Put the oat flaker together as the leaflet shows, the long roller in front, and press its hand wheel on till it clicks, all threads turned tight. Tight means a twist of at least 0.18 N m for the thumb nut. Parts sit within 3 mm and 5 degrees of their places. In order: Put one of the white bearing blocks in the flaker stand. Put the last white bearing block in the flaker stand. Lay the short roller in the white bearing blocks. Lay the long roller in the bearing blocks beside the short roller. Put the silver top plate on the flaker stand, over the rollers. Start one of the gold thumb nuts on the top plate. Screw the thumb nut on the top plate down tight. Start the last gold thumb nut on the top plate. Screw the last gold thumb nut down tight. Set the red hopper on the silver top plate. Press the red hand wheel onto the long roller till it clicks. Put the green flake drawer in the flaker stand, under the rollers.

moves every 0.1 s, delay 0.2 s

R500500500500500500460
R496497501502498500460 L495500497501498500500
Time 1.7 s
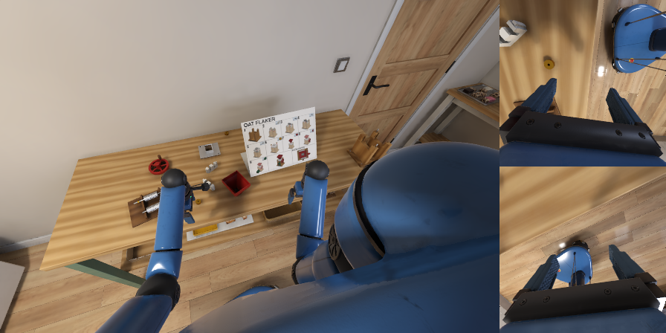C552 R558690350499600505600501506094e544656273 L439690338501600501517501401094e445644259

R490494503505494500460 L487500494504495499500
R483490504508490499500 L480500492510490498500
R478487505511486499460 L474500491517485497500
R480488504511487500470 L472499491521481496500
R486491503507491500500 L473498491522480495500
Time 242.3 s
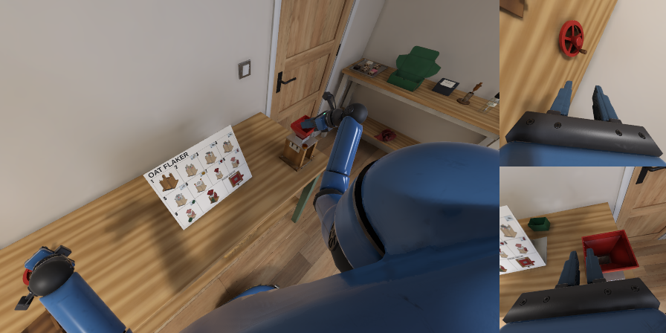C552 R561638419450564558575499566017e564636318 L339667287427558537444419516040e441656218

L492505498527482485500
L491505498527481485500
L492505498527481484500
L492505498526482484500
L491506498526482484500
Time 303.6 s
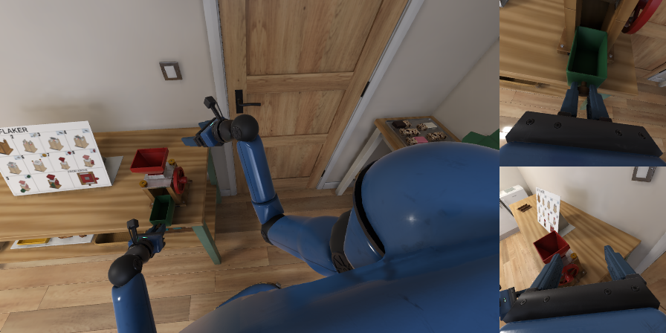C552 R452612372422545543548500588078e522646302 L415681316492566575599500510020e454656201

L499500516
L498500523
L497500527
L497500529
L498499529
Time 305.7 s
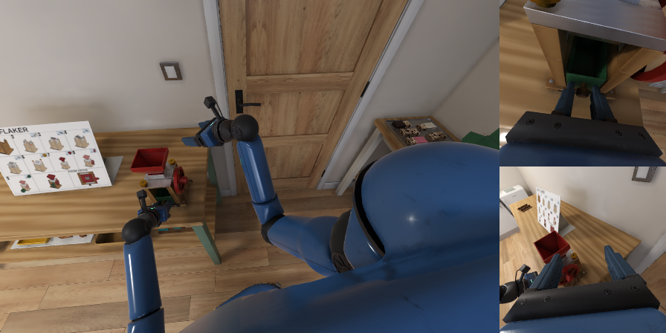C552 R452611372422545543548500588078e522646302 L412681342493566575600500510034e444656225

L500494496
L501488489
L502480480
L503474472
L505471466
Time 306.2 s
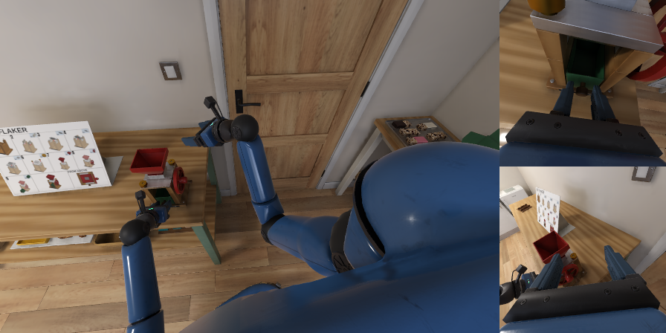C552 R452612372422545543548500588078e522646302 L413678340492565575600500510034e445656222

L506470463
L506473465
L505478470
L503485479
L502491487
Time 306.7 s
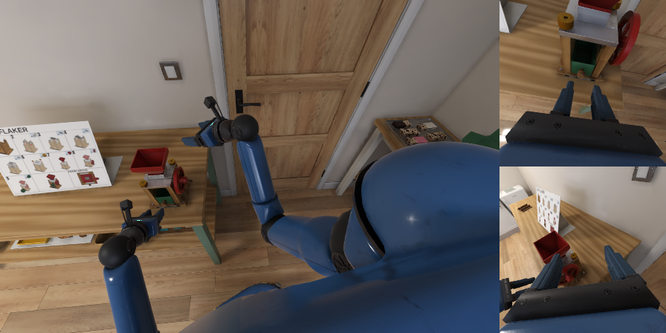C552 R452612372422545543548500588078e522646302 L415663322492565575599500510034e449657211

L501496494
hold
hold
hold
hold
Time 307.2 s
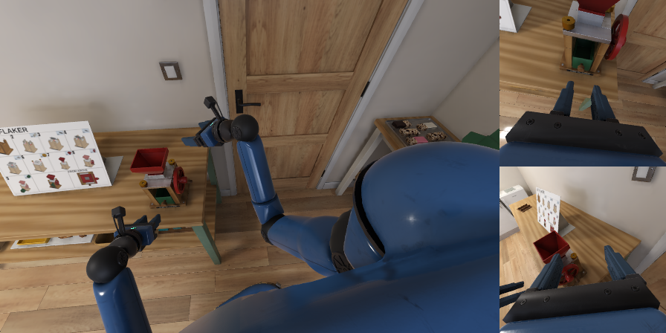C552 R452612372422545543548500588078e522646302 L416659316492565575599500510034e451657207

hold
hold
hold
hold
hold
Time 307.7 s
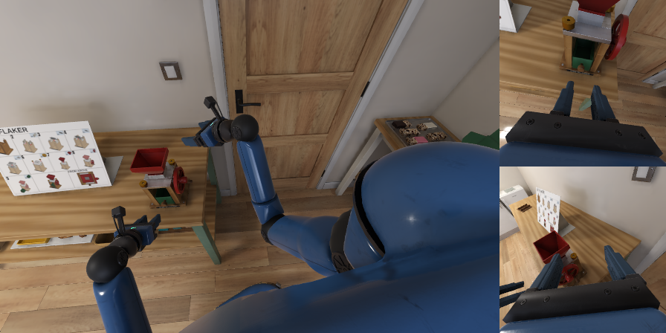C552 R452612372422545543548500588078e522646302 L416659316492565575600500510034e451657207

hold
hold
hold
hold
hold
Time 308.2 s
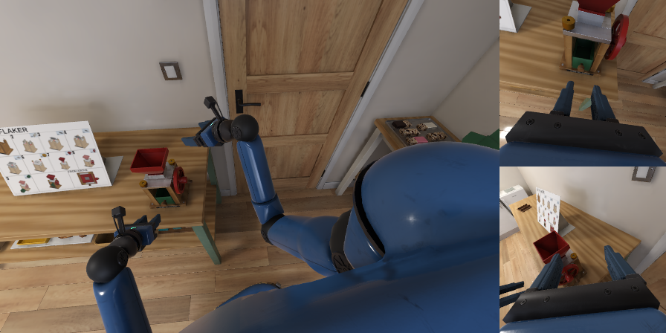C552 R452612372422545543548500588078e522646302 L416659316492565575600500510034e451657207

done
